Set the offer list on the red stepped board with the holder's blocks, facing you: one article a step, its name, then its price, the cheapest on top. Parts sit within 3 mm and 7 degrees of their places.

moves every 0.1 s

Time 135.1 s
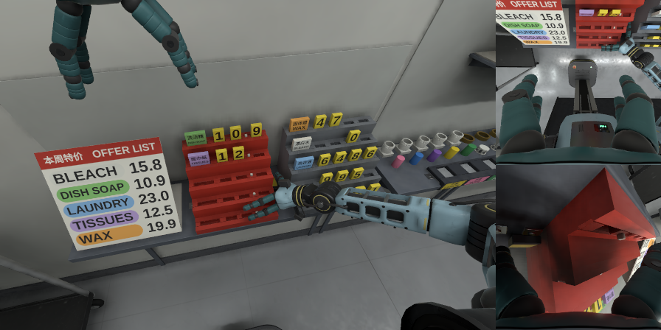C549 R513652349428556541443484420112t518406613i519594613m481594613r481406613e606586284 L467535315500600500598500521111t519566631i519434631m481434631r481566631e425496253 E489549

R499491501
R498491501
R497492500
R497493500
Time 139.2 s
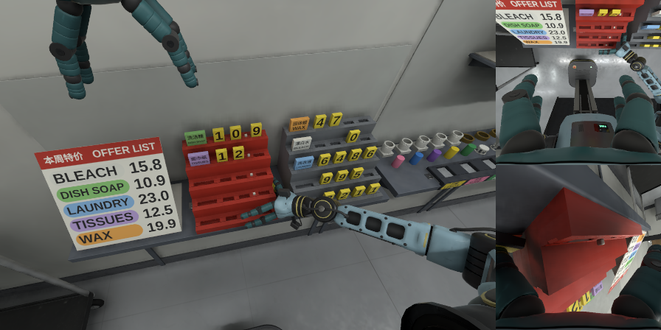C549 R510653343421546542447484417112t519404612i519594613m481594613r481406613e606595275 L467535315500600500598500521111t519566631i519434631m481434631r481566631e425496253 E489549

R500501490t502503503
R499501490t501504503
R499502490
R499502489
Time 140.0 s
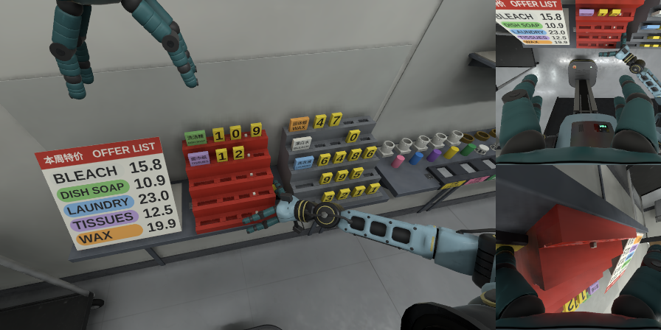C549 R511653340422546542446486417112t518410616i519594613m481594613r481406613e607593275 L467535316500600500598500521111t519566631i519434631m481434631r481566631e425496253 E489549

Rt503496497
Rt502495495
Rt502496496
Rt501497497
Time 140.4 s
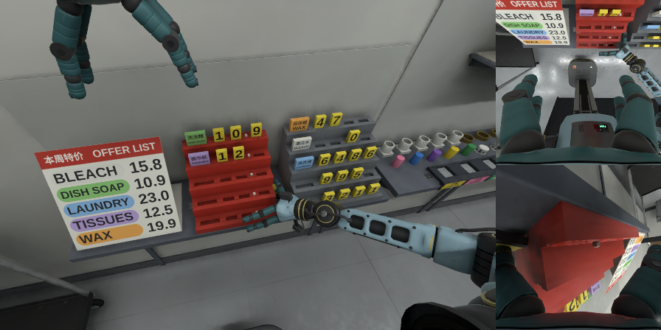C549 R511653341422546543446486417112t520408615i519594613m481594613r481406613e607593275 L467535316500600500598500521111t519566631i519434631m481434631r481566631e425496253 E489549

R497499497
R497499495t501495496
R498500493
R499500492t500497497
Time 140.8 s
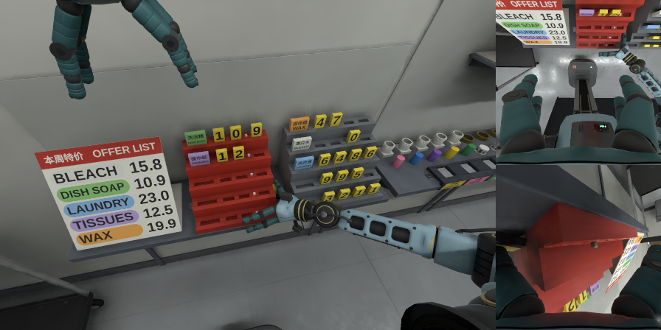C549 R511653340422546542446485417112t520403611i519594613m481594613r481406613e608593275 L467535316500600500598500521111t519566631i519434631m481434631r481566631e425496253 E489549

R500499491t500500499
R501499490t500501500
R501499490t500501500
R500500490t500497497
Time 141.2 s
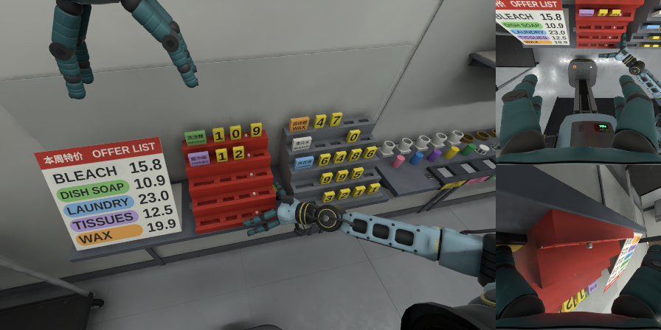C549 R512653338422546542446486417112t519408615i519594613m481594613r481406613e609592274 L467535315500600500598500521111t519566631i519434631m481434631r481566631e425496253 E489549

R499500491
R499500491t501494495
R500500491
R500500491t501497497
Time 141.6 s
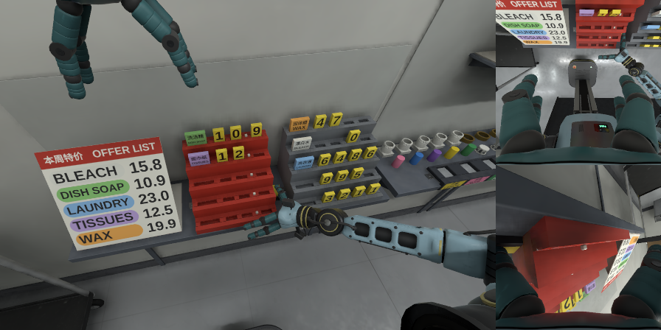C549 R512653335422546542447485417112t519403611i519594613m481594613r481406613e610591273 L467535315500600500598500521111t519566631i519434631m481434631r481566631e425496253 E489549

R501500491
R501500491t500501500
R501500491t500501501
R501500491t500501500
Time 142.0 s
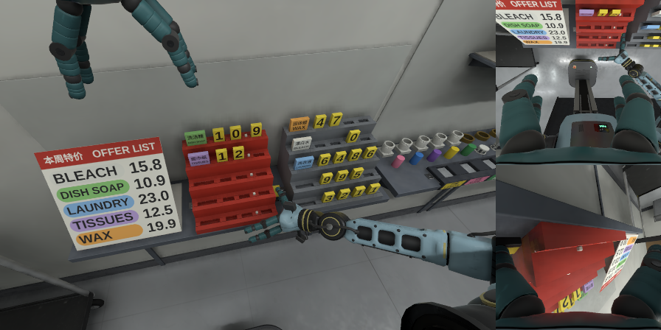C549 R513654333422546542446485417112t519406613i519594613m481594613r481406613e611590273 L467535315500600500598500521111t519566631i519434631m481434631r481566631e425496253 E489549

R501500491t500498498
R501499492
R500499492t500497498e502494503
R501499492t500499499e502492505
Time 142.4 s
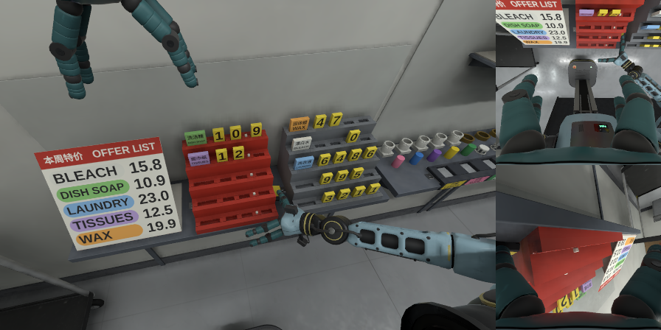C549 R514654331422546542446485417112t519405612i519594613m481594613r481406613e612589272 L467535315500600500598500521111t519566631i519434631m481434631r481566631e425496253 E489549

R501499492e503493504
R502499491e503495501
R501499491
R501499494
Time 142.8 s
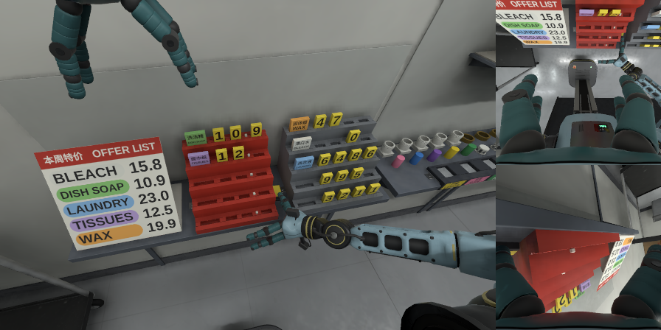C549 R514654328422546542446485417112t519406613i519594613m481594613r481406613e613587273 L467535315500600500598500521111t519566631i519434631m481434631r481566631e425496253 E489549

hold
hold
hold
R498495502
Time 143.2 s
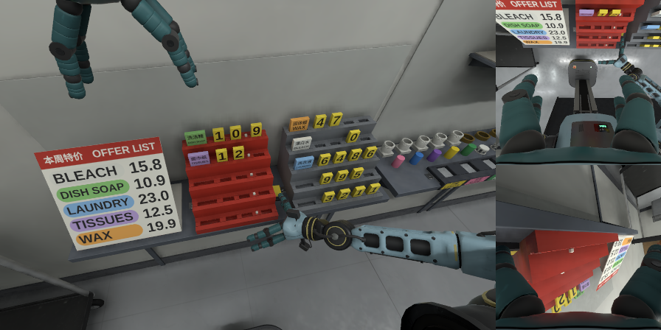C549 R515654328422546542446485417112t519407614i519594613m481594613r481406613e613586273 L467535315500600500598500521111t519566631i519434631m481434631r481566631e425496253 E489549

R496490507
R494488519499500500500
R491490531
R489493542498500499500
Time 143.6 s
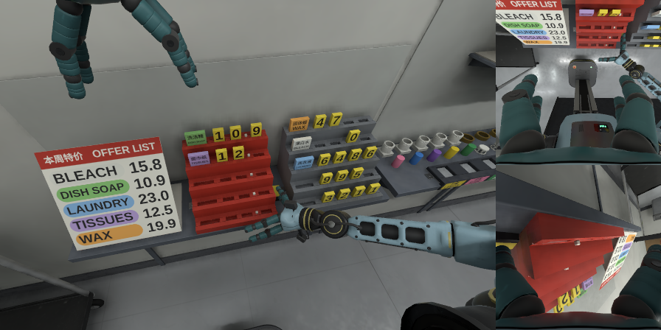C549 R513651334421546542447484417112t519407614i519594613m481594613r481406613e612585276 L467535315500600500598500521111t519566631i519434631m481434631r481566631e425496253 E489549

R489496547
R490498543
R492499535
R496500522
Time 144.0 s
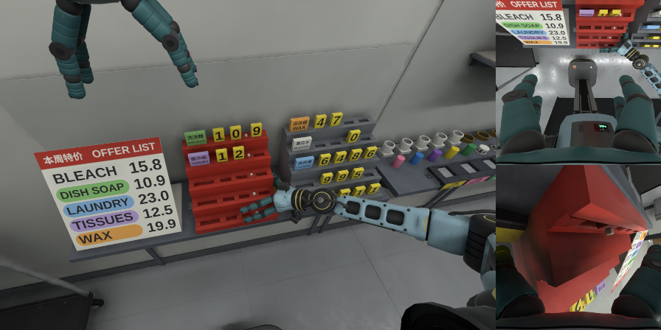C549 R509650348421547541447483417112t519407614i519594613m481594613r481406613e606590281 L467535315500600500598500521111t519566631i519434631m481434631r481566631e425495252 E489549

hold
hold
hold
hold
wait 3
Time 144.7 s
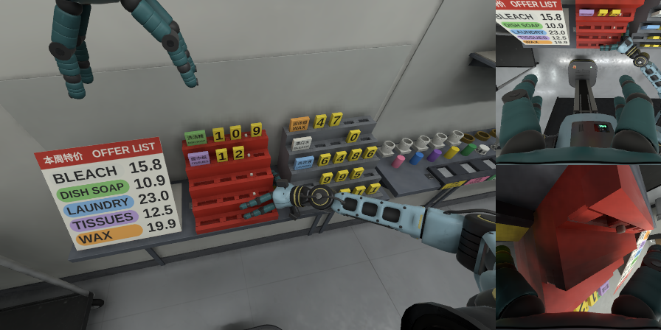C549 R509651350422547541447483417112t519407614i519594613m481594613r481406613e604591282 L467535315500600500598500521111t519566631i519434631m481434631r481566631e425496253 E489549

R499500499
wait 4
R500501500
R500503502
R499505502
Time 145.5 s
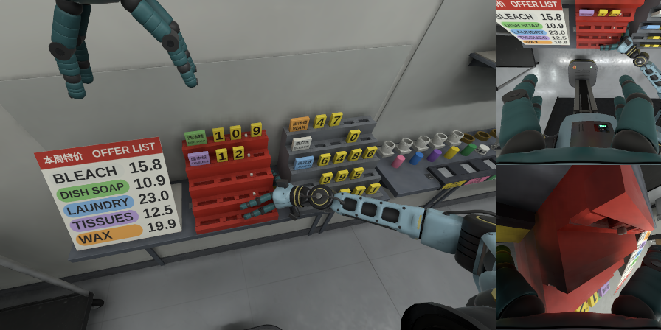C549 R509651350422547541447483417112t519407614i519594613m481594613r481406613e604591282 L467535315500600500598500521111t519566631i519434631m481434631r481566631e425496253 E489549

R499505502
hold
R500502500
hold
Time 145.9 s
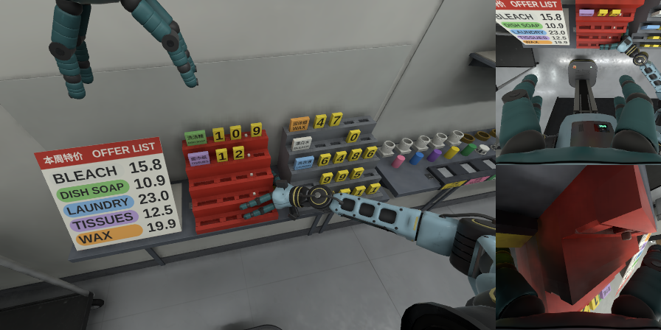C549 R509653351422547541447483417112t519407614i519594613m481594613r481406613e603593281 L467535315500600500598500521111t519566631i519434631m481434631r481566631e425496253 E489549

hold
hold
hold
R500500497
R500500494
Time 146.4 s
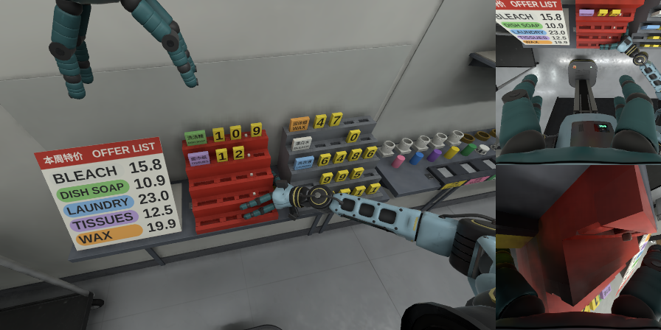C549 R509653350422547541446483417112t519407614i519594613m481594613r481406613e603593281 L467535315500600500598500521111t519566631i519434631m481434631r481566631e425496253 E489549

R500500492
R501500491
R501500491
R501500492
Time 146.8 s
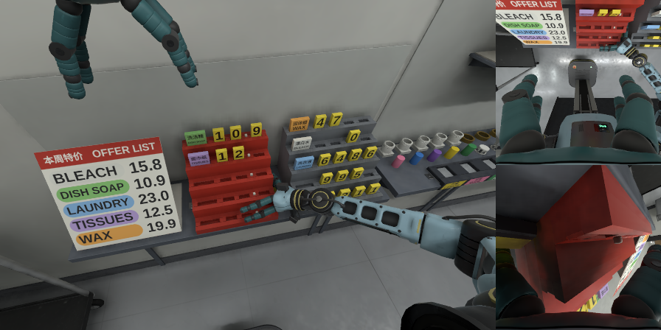C549 R510653348422547541446483417112t519407614i519594613m481594613r481406613e604593280 L467535315500600500598500521111t519566631i519434631m481434631r481566631e425496253 E489549

R501500491
R500500491
R500500491
R501500491
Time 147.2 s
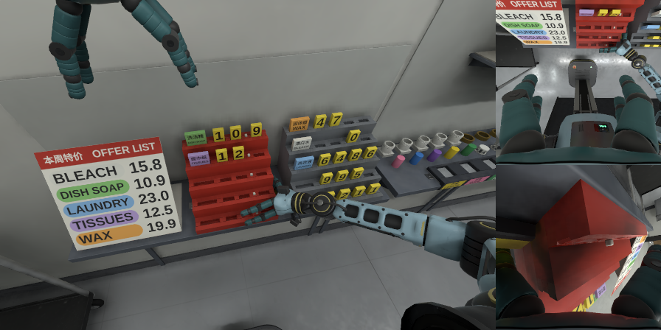C549 R510653346422547541446483417112t519407614i519594613m481594613r481406613e605592280 L467535315500600500598500521111t519566631i519434631m481434631r481566631e425496253 E489549

R501500492
R500500492
R500500492
R500500491
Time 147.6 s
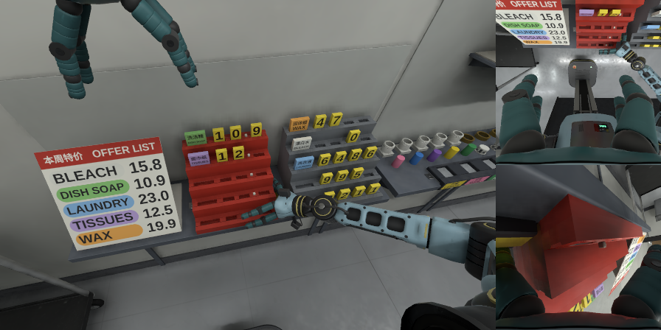C549 R510654343422547541446483417112t519407614i519594613m481594613r481406613e606591279 L467535315500600500598500521111t519566631i519434631m481434631r481566631e425496253 E489549

R501500491
R501500491
R501500491
R500500491
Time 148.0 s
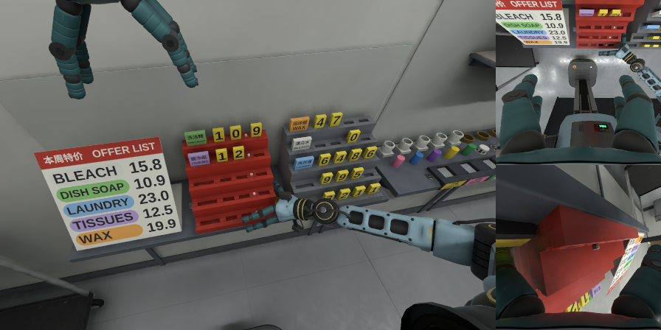C549 R511654341422547541446483417112t519407614i519594613m481594613r481406613e607591278 L467535315500600500598500521111t519566631i519434631m481434631r481566631e425496253 E489549

R500500491
R500499491
R500499491t500498499
R501499491
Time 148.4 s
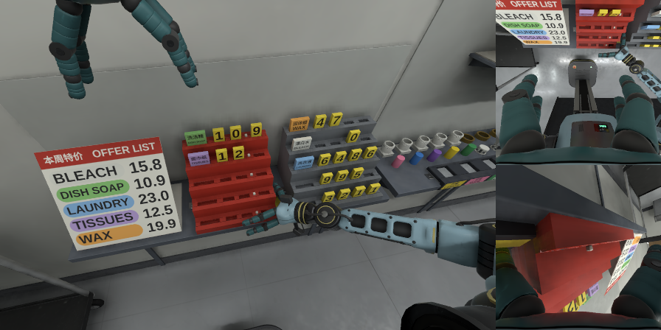C549 R511654338422547541446483417112t519405612i519594613m481594613r481406613e608590278 L467535315500600500598500521111t519566631i519434631m481434631r481566631e425496253 E489549

R501499492t500499499
R500499493
hold
hold
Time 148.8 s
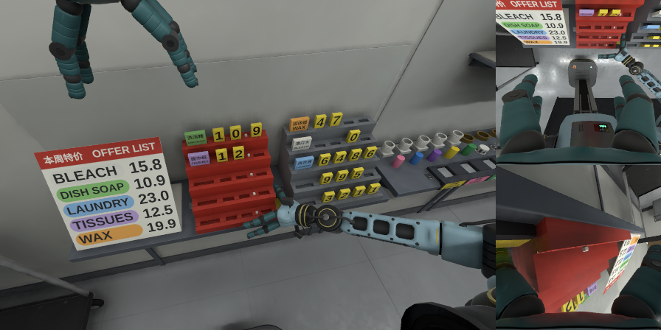C549 R512654337422547541446483417112t519405612i519594613m481594613r481406613e609589277 L467535315500600500598500521111t519566631i519434631m481434631r481566631e425496253 E489549

hold
hold
R500499497t500501500
R500499495
R500499493
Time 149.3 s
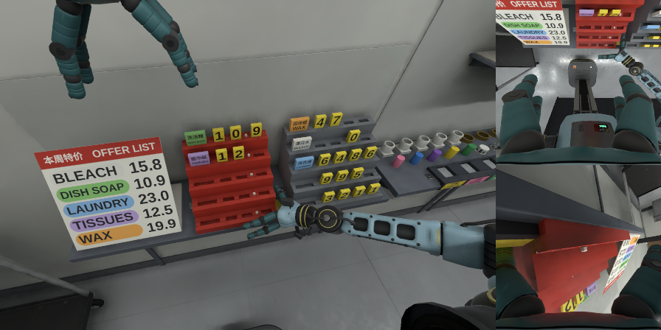C549 R512654336422547541446483417112t518410616i519594613m481594613r481406613e609589277 L467535315500600500598500521111t519566631i519434631m481434631r481566631e425496253 E489549

R499499492t500496497
R499499492t500494495
R499500491
R499499491t500500499
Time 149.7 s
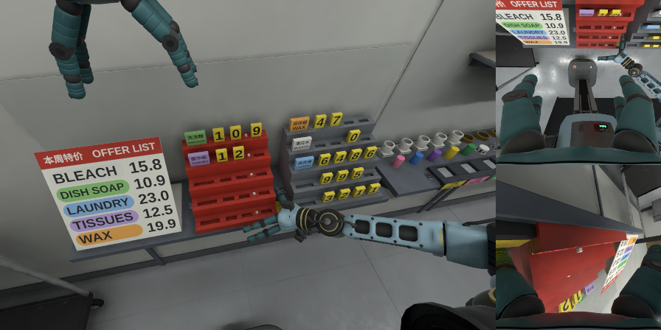C549 R512654334422547541446483417112t518405612i519594613m481594613r481406613e610587277 L467535315500600500598500521111t519566631i519434631m481434631r481566631e425496253 E489549

R499499491t500501501
R499499491
R500500491
R500499491
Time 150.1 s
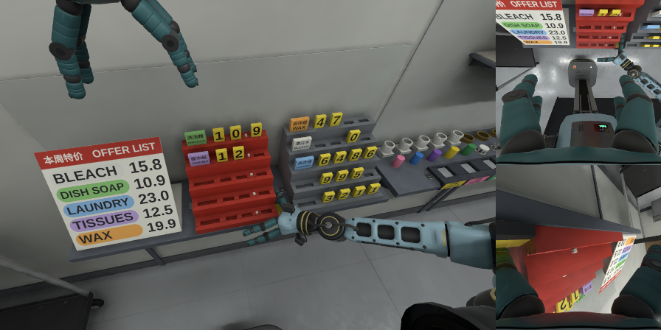C549 R512654331422547541446483417112t518406613i519594613m481594613r481406613e611586277 L467535315500600500598500521111t519566631i519434631m481434631r481566631e425496253 E489549

R500499491
R500499491
hold
hold
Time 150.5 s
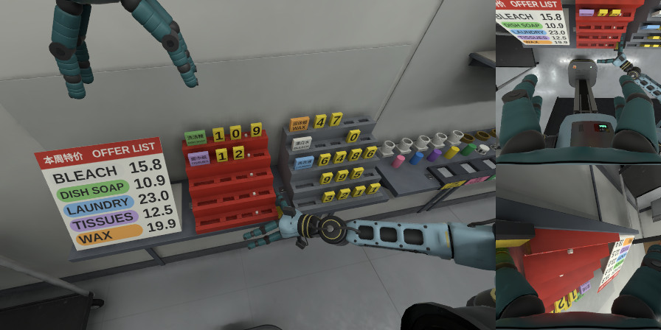C549 R512654329422547541446483417112t518406613i519594613m481594613r481406613e611585277 L467535315500600500598500521111t519566631i519434631m481434631r481566631e425496253 E489549

hold
hold
R499494499
R500487498
R503476496498502498500
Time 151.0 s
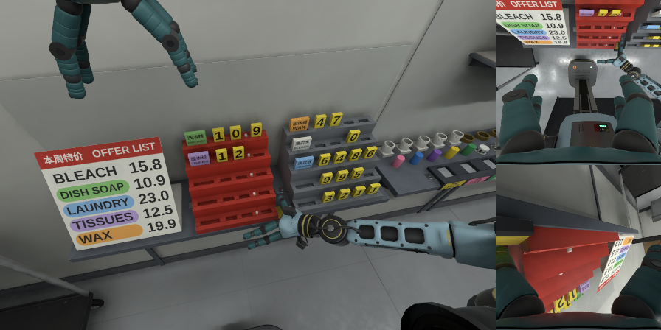C549 R512653329422547541446483417112t518406613i519594613m481594613r481406613e612584278 L467535315500600500598500521111t519566631i519434631m481434631r481566631e425496253 E489549

R508469492495504496500
R512471490491508492500
R514478488488511489500
R515485488486513487500
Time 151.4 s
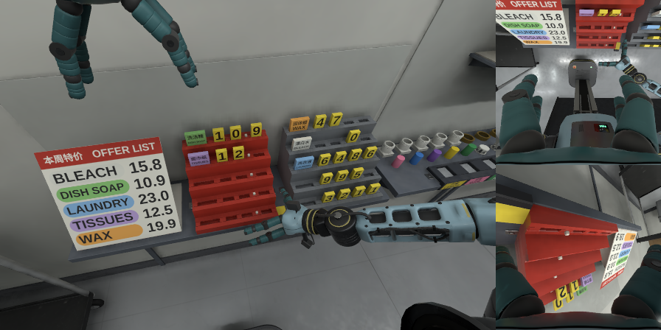C549 R515644326428554543440481423112t518406613i519594613m481594613r481406613e614570283 L467535315500600500598500521111t519566631i519434631m481434631r481566631e425496253 E489549

R515491489484514485500e498469512
R513494490484514485500e498478509
R511496491483513484500e495487509
R510497491483513485500e493491510
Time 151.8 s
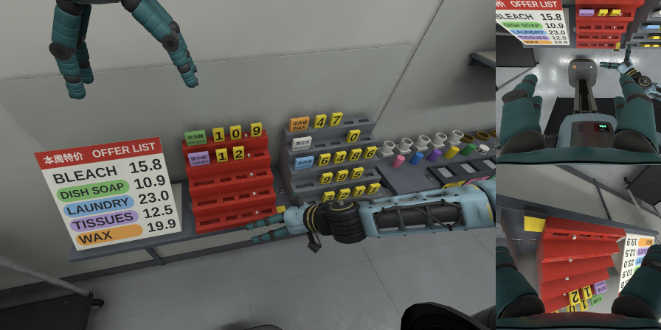C549 R520641324444571543425479437112t518406613i519594613m481594613r481406613e614562286 L467535315500600500598500521111t519566631i519434631m481434631r481566631e425496253 E489549

R509497492483513485500e491491513
R508498494483513485500
R508499496484513485500
R507500498484514485500
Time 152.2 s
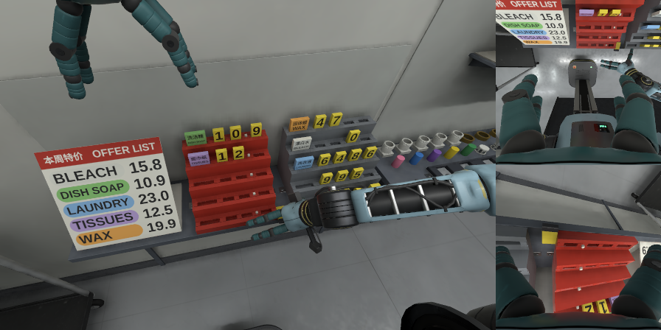C549 R524641322463586535414482452112t518406613i519594613m481594613r481406613e611559291 L467535315500600500598500521111t519566631i519434631m481434631r481566631e425496253 E489549

R507501499484514485500
R507503500484514485500
R507504502484514485500
R507505504485513486500
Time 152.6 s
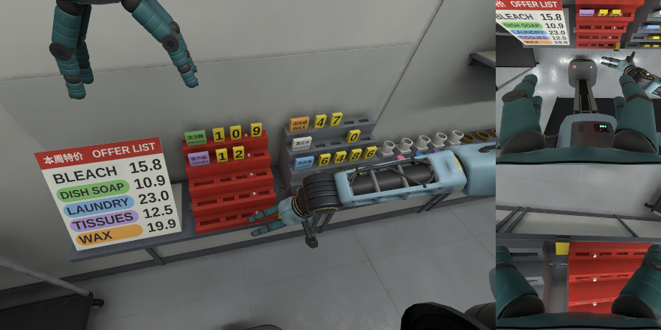C549 R526642322480595525406488467112t518406613i519594613m481594613r481406613e604556297 L467535315500600500598500521111t519566631i519434631m481434631r481566631e425496253 E489549

R507506505487512488500
R507509506489510490500
R508510507491508492500
R507510506
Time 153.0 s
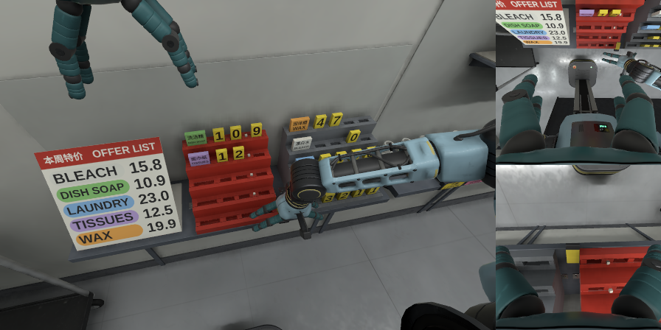C549 R530646324496599511402498482112t518406613i519594613m481594613r481406613e598556302 L467535315500600500598500521111t519566631i519434631m481434631r481566631e425495252 E489549

R506509505
R504506503
hold
hold
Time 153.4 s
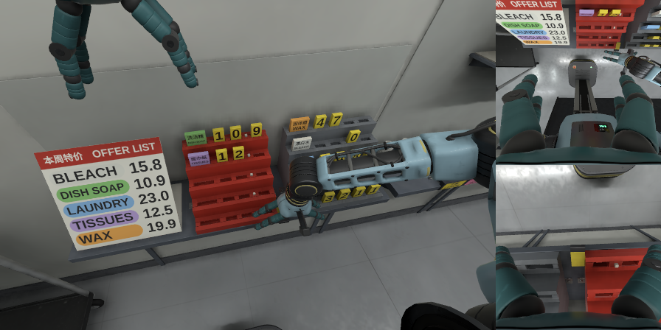C549 R531648325498600509401500483112t518406613i519594613m481594613r481406613e597557302 L467535315500600500598500521111t519566631i519434631m481434631r481566631e425495252 E489549

R500500499
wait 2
Rt500501501i500499501m500499501r500501501
Rt500508507i500492507m500492507r500508507
Rt500518513i500482513m500482513r500518513
Rt500524516i500475516m500475516r500525516
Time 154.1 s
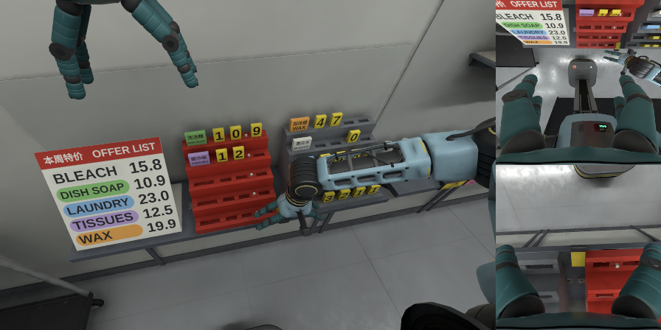C549 R531648325498600509401500483112t518413619i519588618m481588618r481412618e597557302 L467535315500600500598500521111t519566631i519434631m481434631r481566631e425496252 E489549

Rt500521512i500478513m500478513r500522513
hold
hold
hold
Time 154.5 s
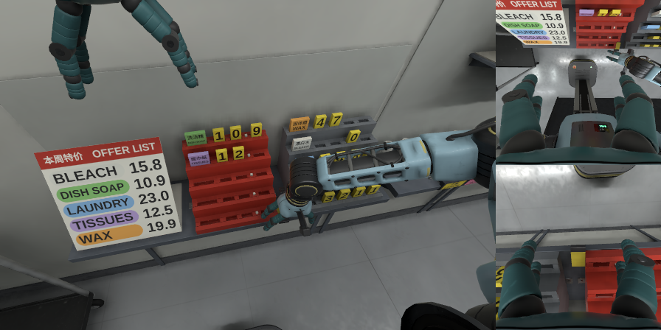C549 R531648325498600509401500483112t518433631i519568631m481568631r481432630e597557302 L467535315500600500598500521111t519566631i519434631m481434631r481566631e425496252 E489549

hold
Rt500487493i500512494m500500499r500501499
Rt500482490i500515492m500491503r500510503
Ri500514492m500485504r500516504
